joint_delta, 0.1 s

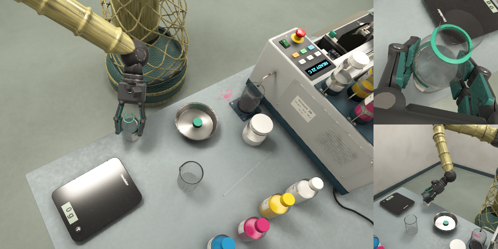R joints 121 57 29 120 -149 -67 -59, 730 -465 70, 62 -44 -65, -58 -81 0, 55. Torso joints 586. Camera 1110 -607 848, -34 35 -87, 54 83 12

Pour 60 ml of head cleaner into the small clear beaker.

R511501498503509499493491
